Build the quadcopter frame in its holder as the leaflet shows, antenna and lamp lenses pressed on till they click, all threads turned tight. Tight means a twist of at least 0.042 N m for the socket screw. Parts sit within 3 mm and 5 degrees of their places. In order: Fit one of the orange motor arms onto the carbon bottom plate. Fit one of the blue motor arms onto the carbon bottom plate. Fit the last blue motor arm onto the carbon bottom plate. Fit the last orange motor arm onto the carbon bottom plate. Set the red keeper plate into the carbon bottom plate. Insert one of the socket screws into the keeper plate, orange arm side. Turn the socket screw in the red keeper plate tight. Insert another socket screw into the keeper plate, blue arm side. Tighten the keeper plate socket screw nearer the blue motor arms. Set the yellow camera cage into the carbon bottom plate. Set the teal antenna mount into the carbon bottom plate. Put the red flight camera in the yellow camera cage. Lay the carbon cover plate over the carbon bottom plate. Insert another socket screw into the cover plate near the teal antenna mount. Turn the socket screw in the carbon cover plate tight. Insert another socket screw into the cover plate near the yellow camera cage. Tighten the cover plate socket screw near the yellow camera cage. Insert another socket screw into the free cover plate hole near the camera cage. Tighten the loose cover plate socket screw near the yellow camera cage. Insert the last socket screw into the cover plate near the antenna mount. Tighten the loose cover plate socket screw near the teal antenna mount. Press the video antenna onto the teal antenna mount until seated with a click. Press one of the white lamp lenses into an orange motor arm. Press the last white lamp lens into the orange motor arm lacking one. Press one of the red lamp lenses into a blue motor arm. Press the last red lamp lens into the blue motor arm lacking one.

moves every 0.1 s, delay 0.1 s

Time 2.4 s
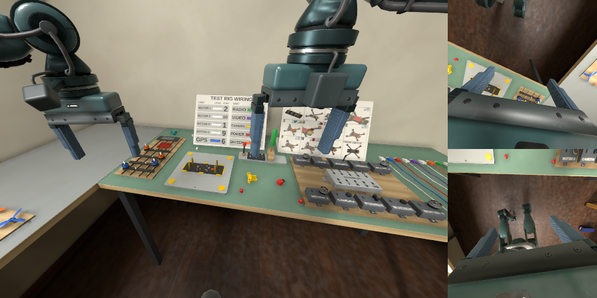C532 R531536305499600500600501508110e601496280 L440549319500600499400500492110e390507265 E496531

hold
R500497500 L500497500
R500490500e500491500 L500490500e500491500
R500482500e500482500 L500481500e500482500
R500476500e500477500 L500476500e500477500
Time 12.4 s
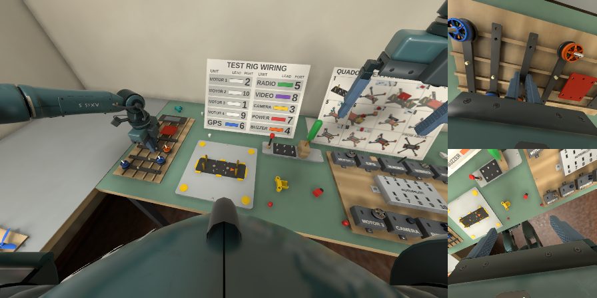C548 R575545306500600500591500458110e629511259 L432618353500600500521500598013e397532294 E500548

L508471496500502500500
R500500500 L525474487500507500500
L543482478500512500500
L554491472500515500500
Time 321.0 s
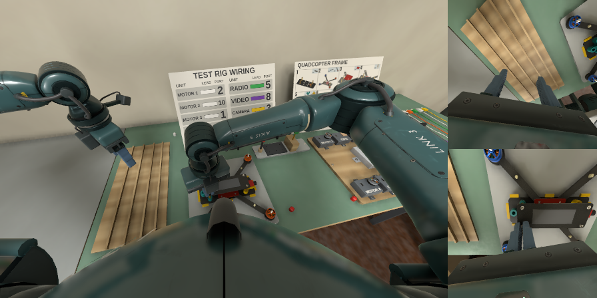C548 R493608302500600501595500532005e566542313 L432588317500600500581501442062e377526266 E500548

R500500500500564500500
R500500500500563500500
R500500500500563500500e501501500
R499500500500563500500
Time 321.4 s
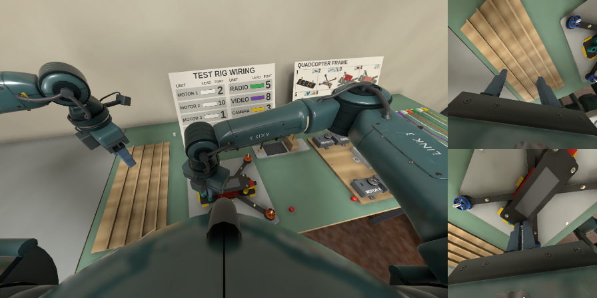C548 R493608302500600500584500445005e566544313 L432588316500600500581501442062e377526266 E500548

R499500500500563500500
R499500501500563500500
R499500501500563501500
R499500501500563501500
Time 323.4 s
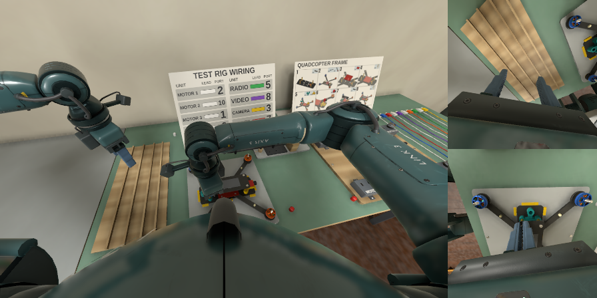C548 R493608301500600500459500591005e567553312 L432588316500600500581501442062e377526266 E500548

R500499501501437500500
R500500499500437500500
R500500499500437500500
R500500500500438500500
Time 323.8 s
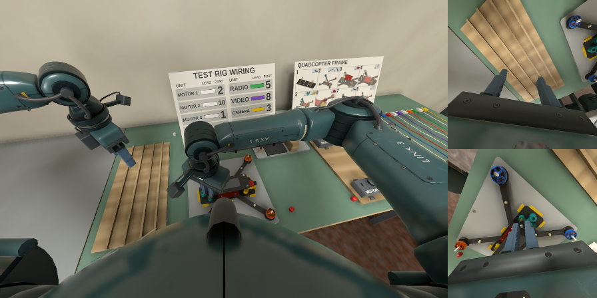C548 R493608302500600500406500534012e567550313 L432588316500600500581501442062e377526266 E500548

R500500500500437500500
R500500500500438500500
R500500500500437500500
R500500500500436500500
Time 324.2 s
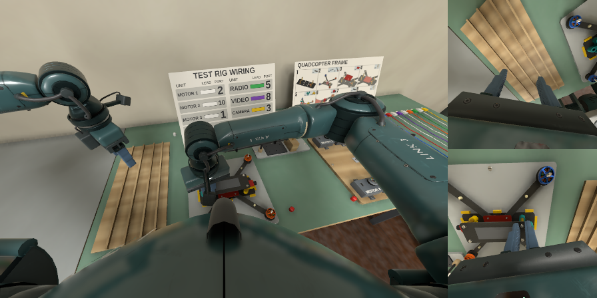C548 R493608302500600500414500450012e566548313 L432588316500600500581501442062e377526266 E500548

R500500500500437500500
R500500500500436500500
R500500500500436500500
R500500500500438500500
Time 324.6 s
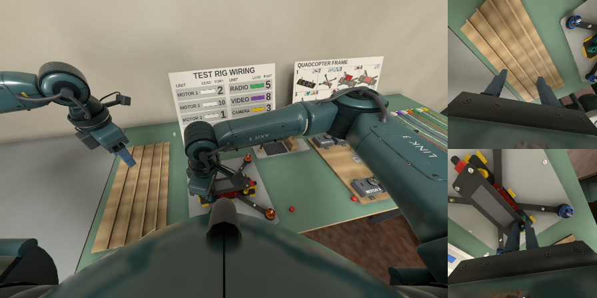C548 R493608302500600500487500401012e566546313 L432588316500600500581501442062e377526266 E500548

R500500500500437501500
R500500500500437501500
R500500500500437500500
R500500500501437500500
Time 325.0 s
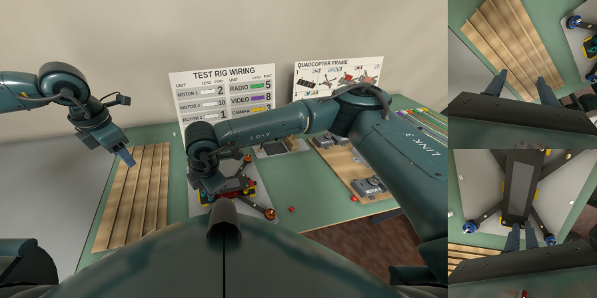C548 R493608302500600500569500428012e566544313 L432588316500600500581501442062e377526266 E500548

R500500500500438500500
R500500500500437500500
R500500500500436500500
R500500500501436500500
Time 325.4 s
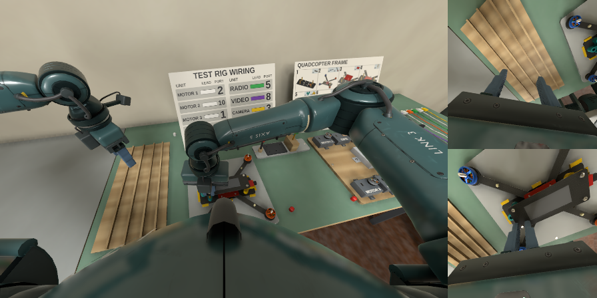C548 R493608302500600500600500508012e566543313 L432588316500600500581501442062e377526266 E500548

R500500500500437500500
R500500500500438500500
R500500500500438500500
R500500500501445500488
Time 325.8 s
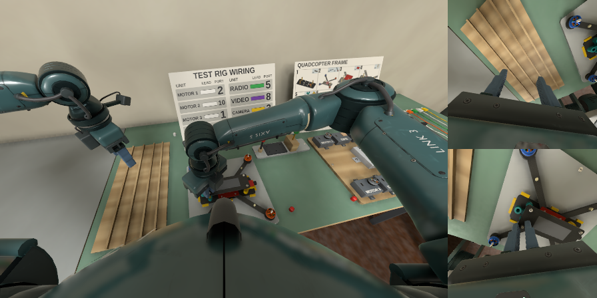C548 R492608302500600500556500583012e566542313 L432588316500600500581501442062e377526266 E500548

R500500500500486500500
R500500500500533500500
R500500501500558500500e499499500
R500500500500563500500
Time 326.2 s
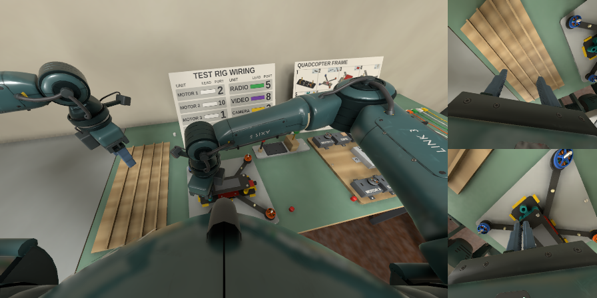C548 R493608302500600500535500594005e566542313 L432588316500600500581501442062e377526266 E500548

R500500500500562500500
R500500500500564500500
R500500500500564500500
R500500500499562500500
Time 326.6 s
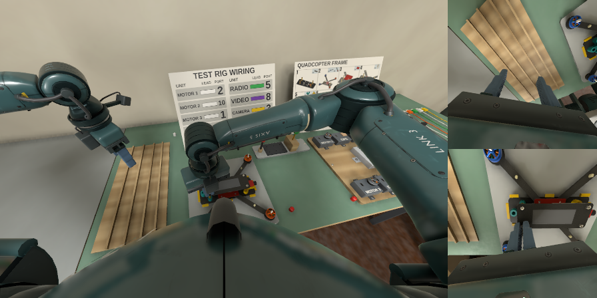C548 R493608302500600500595500531005e566542313 L432588316500600500581501442062e377526266 E500548

R500500500499563500500
R500500500500563500500
R499500500500563500500
R499500500500564500500e500501500
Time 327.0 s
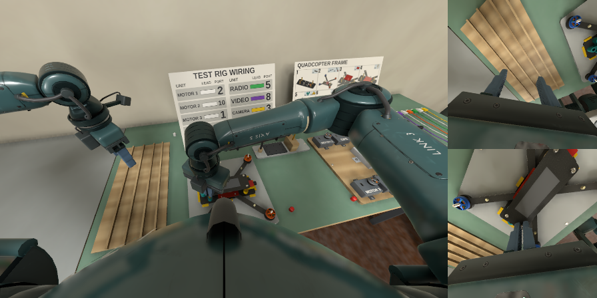C548 R493609302500600500584500446005e566544313 L432588316500600500581501442062e377526266 E500548

R499500500500563500500
R499500500500562500500
R499500501500563500500
R499500501500563501500
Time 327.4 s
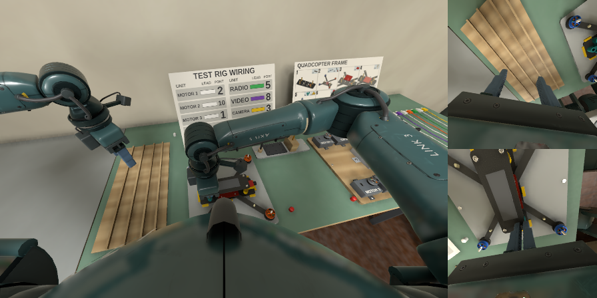C548 R493609301501600500510500400005e566545313 L432589317500600500581501442062e377526266 E500548

R499500501501563500500
R499500501501563500500
R499500501500563500500
R499500501500563501500
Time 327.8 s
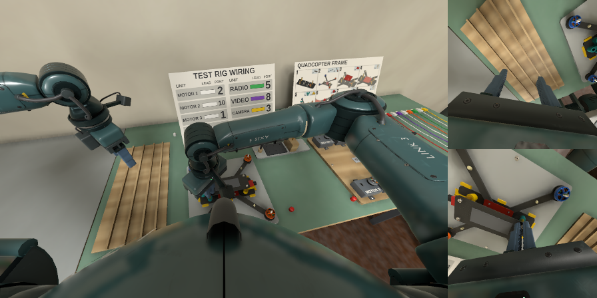C548 R493609301501600500428500430005e566548313 L432589316500600500581501442062e377526266 E500548

R499500501500563500500e501502500
R499500502500563500500
R500500502500563500500
R500500502501563500500
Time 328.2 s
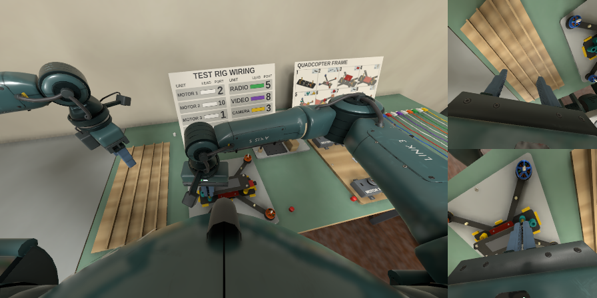C548 R493609301500600499401500512005e566549313 L432588316500600500581501442062e377526266 E500548

R500500502501563500500
R500500501500559500500
R500500501500538500500
R500500501500516500500
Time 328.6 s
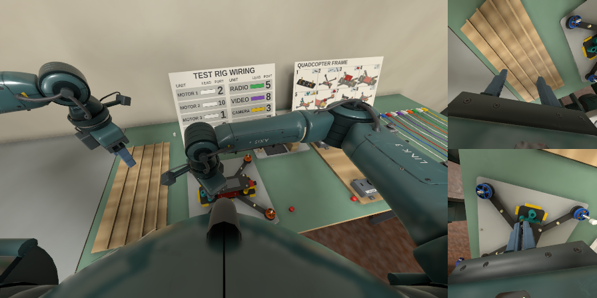C548 R493609301500600500446500584005e567552312 L432588317500600500581501442062e377526266 E500548

hold
hold
R500500501500475500510
R500500501500450500507
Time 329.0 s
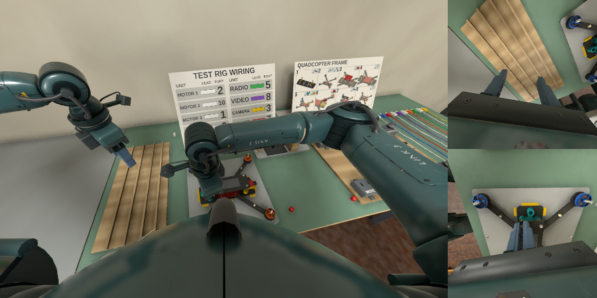C548 R492609301500600500458500591005e567553312 L432588317500600500581501442062e377526266 E500548

R500500500500438500500
R500500500501436500500
R500500500501437500500
R500500500500437500500
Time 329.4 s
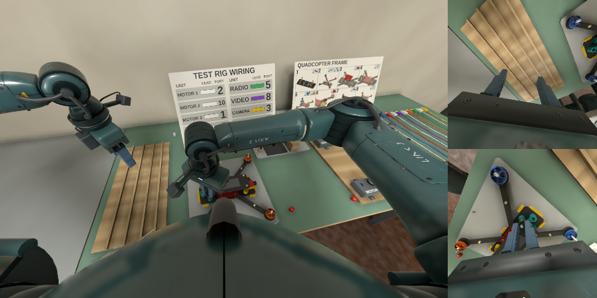C548 R493609302500600500403500524012e567550313 L432588316500600500581501442062e377526266 E500548

R500500499500437500500
R500500500500438500500
R501500500500438500500
R500500500500437500500
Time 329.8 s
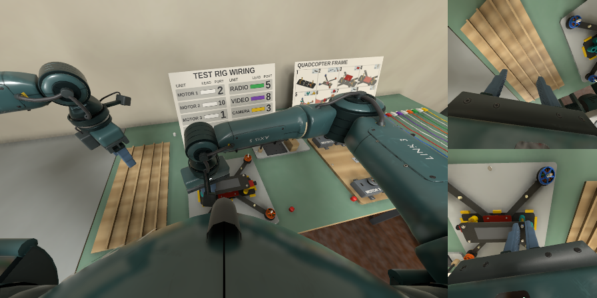C548 R492609302500600500414500449012e566548313 L432588316500600500581501442062e377526266 E500548

R500500500500437500500
R500500500500437500500
R500500500500438500500
R500500500500437500500
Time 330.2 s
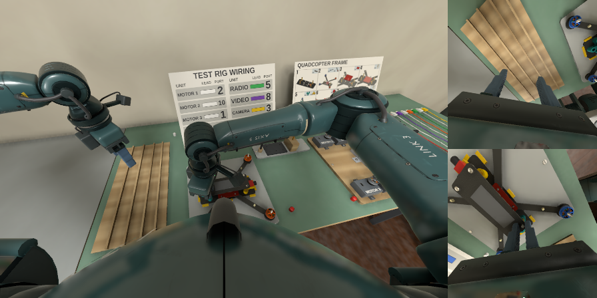C548 R493609302500600500497500400012e566545313 L432588316500600500581501442062e377526266 E500548

R500500500500436500500
R500500500500436500500
R500500500500437500500
R500500500500437500500
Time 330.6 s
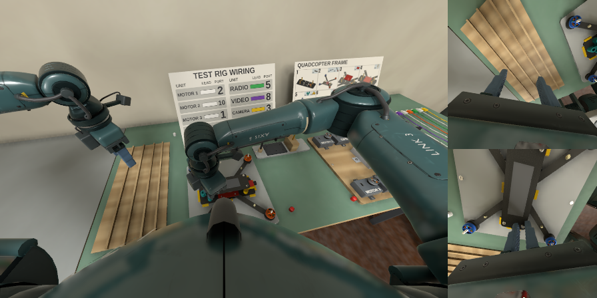C548 R493609302500600500569500428012e566544313 L432588316500600500581501442062e377526266 E500548

R500500500500437500500
R500500500500437500500
R500500500500437500500
R500500500500437500500
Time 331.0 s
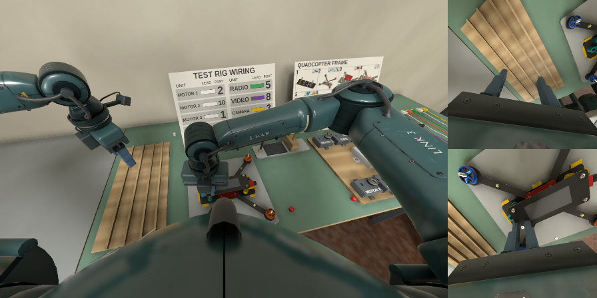C548 R493609302500600500600500509012e566543313 L432588316500600500581501442062e377526266 E500548

R500500500500437500500
R500500500500438500500
R500500500500437500500
R500500500500446500488
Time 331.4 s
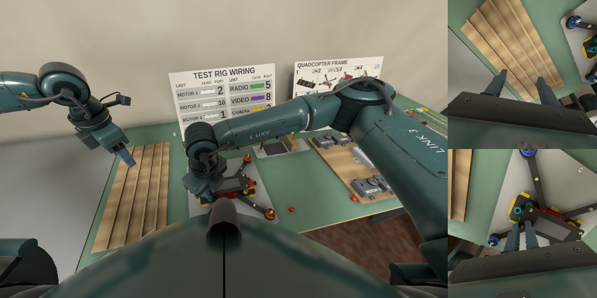C548 R493609302500600500555500584012e566542313 L432588316500600500581501442062e377526266 E500548

R500500500500487500500
R500500500500532500500
R500500501500558500500
R500500501500563500500e500500500
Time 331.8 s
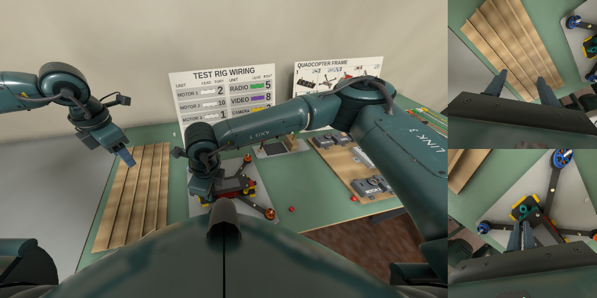C548 R493609302500600500535500594006e566541313 L432588317500600500581501442062e377526266 E500548

R500500501500563500500
R500500501500563500500
R500500501500563500500
R500500501500564500500
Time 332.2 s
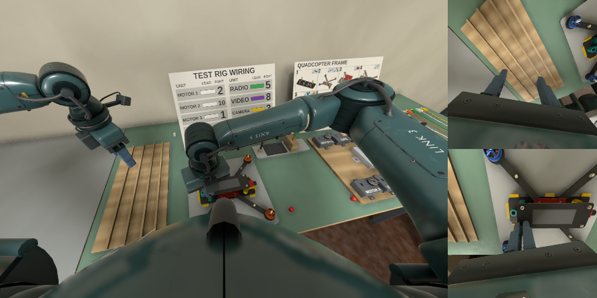C548 R493609302500600500595500532005e566542313 L432588317500600500581501442062e377526266 E500548

R500500501500563500500
R500500501500562500500
R500500501500562500500
R500500501500563500500e500500500
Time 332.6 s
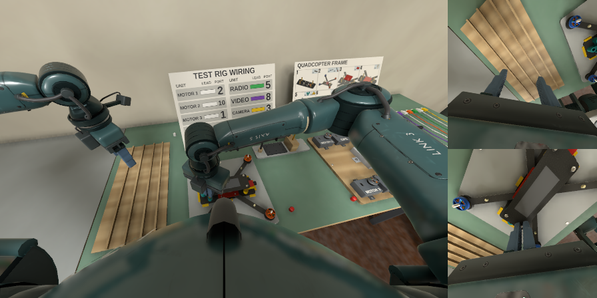C548 R493609302500600500584500445005e566544313 L432588316500600500581501442062e377526266 E500548

R500499501500563500500
R500499501500562500500
R500500501500563500500
R500500501500563500500
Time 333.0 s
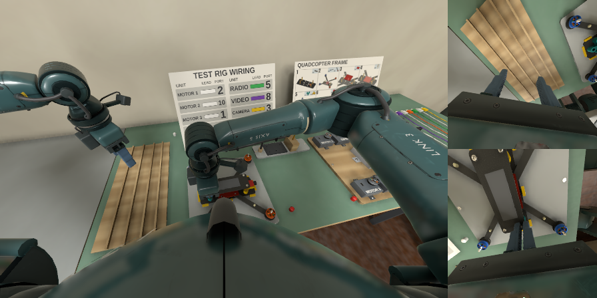C548 R493609301500600500509500400005e566545313 L432588316500600500581501442062e377526266 E500548

R500500501500563500500
R500499501500563500500
R500499501500563500500
R500499501500563500500
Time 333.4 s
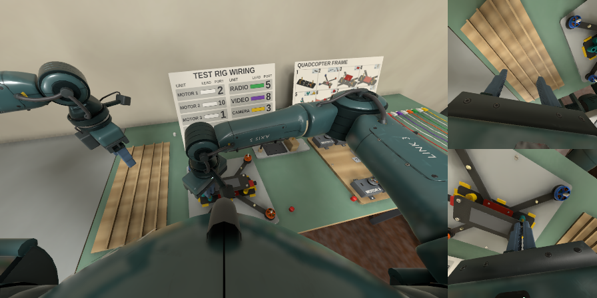C548 R493609301500600500428500430005e567547313 L432588317500600500581501442062e377526266 E500548

R500500501500563500500
R500500501500563500500
R500499501500564500500e501502500
R500499501500563500500
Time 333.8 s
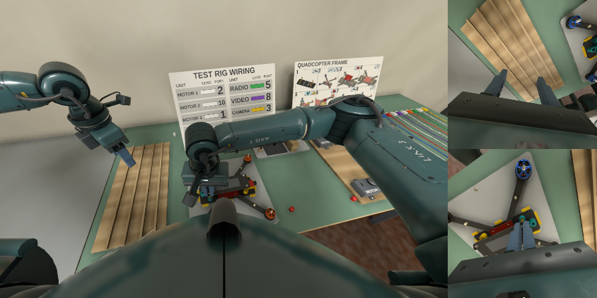C548 R493609302500600500401500513005e567550313 L432588317500600500581501442062e377526266 E500548

R500499501500563500500
R500499501500559500500
R500500501500539500500
hold
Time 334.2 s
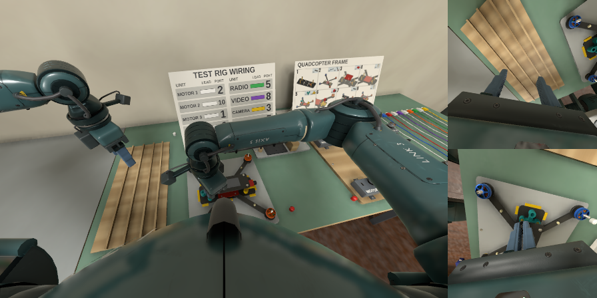C548 R493608301500600500446500584005e567552313 L432588317500600500581501442062e377526266 E500548

R500499501500503500500
hold
hold
R500499501500474500510
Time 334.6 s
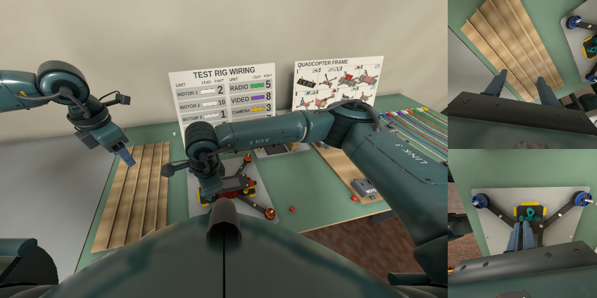C548 R493608301500600500459500591005e567552312 L432588317500600500581501442062e377526266 E500548

R500499501500449500507
R500500500500437500500
R499500499501437500500
R500500499501437500500
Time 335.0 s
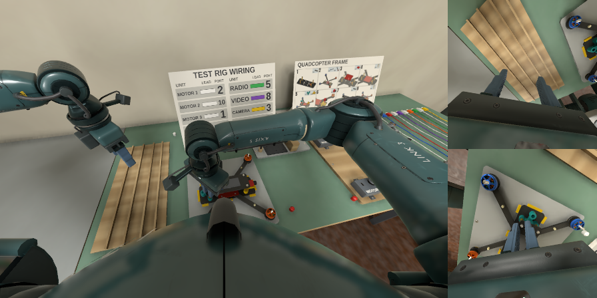C548 R493608302500600500411500545012e567550313 L432588316500600500581501442062e377526266 E500548

R500500500500437500500
R500500500500437500500
R500500500500438500500
R500500499500437500500
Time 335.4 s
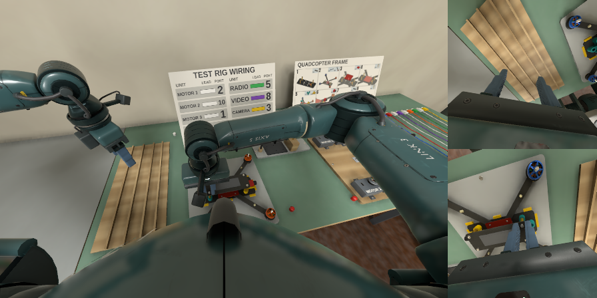C548 R493608302500600500409500459012e566547313 L432588316500600500581501442062e377526266 E500548

R500500500500436500500
R500500500500437500500
R500500500500437500500
R500500500500437500500
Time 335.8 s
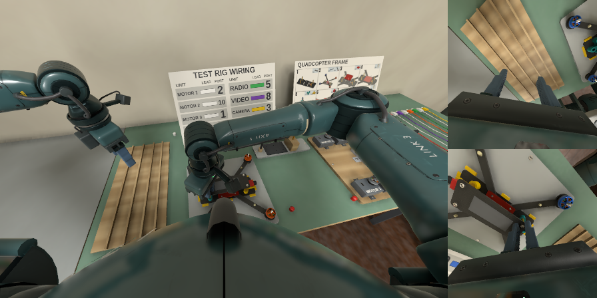C548 R493608302500600500465500406012e566546313 L432588316500600500581501442062e377526266 E500548

R500500500500437500500
R500500500500436500500
R500500500500438500500
R500500500500437500500
